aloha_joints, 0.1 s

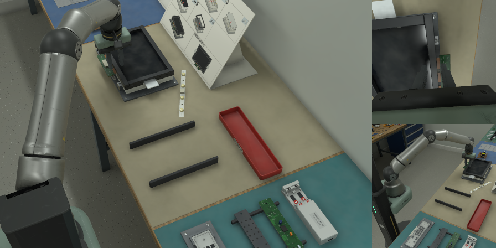R joints 31 53 -7 61 6 66 -37, 593 -378 77, 0 0 -100, 0 100 0, 28. Torso joints 426. Base. Camera -701 -29 1220, 61 -29 -74, -43 -90 0
[0.542, 0.926, -0.116, 1.073, 0.101, 1.148, -0.652, 0.25, 0.426, 0.000, 0.000, 0.000]

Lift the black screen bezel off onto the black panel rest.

[0.542, 0.936, -0.115, 1.083, 0.102, 1.127, -0.653, 0.25, 0.426, 0.000, 0.000, 0.000]
